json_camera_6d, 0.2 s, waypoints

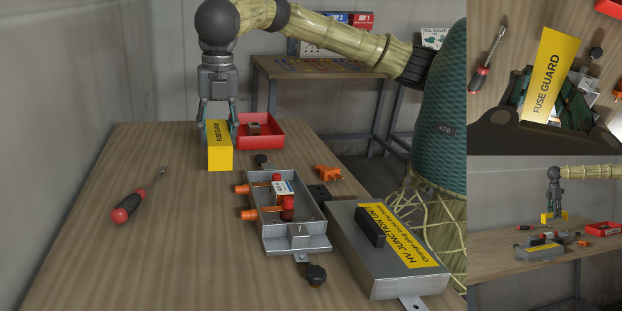R -34 -47 738, -2 90 44, 99 -4 12, 49. Base. Camera 409, 2 -90 -44
{"arm": {"position": [-0.034, -0.047, 0.738], "rotation": [-0.121, -0.439, 0.890, 0.992, -0.036, 0.117], "gripper": 0.049}, "base": [0.000, 0.000, 0.000]}

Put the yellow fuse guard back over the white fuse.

{"arm": {"position": [0.006, -0.038, 0.707], "rotation": [-0.122, -0.438, 0.891, 0.992, -0.040, 0.116], "gripper": 0.038}, "base": [0.000, 0.000, 0.000]}
